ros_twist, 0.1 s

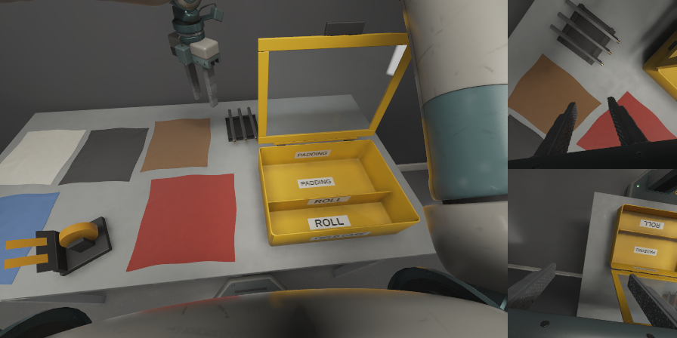R 482 -571 1321, 0 0 -100, 0 100 0, 128. L 667 87 1094, 0 0 -100, -65 -76 0, 55. Base. Head -6 54. Camera 129 -8 1460, 58 -6 -82, -10 -100 0

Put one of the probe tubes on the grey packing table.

right_twist: {linear: {x: 0.000, y: 0.000, z: 0.000}, angular: {x: 0.00, y: 0.00, z: 0.00}}
right_gripper: {position: 0.128}
left_twist: {linear: {x: 0.100, y: -0.030, z: -0.113}, angular: {x: -0.02, y: -0.02, z: 0.71}}
left_gripper: {position: 0.049}
cmd_vel: {linear: {x: 0.000, y: 0.000}, angular: {z: 0.00}}
head: {pan: 0.00, tilt: 0.00}
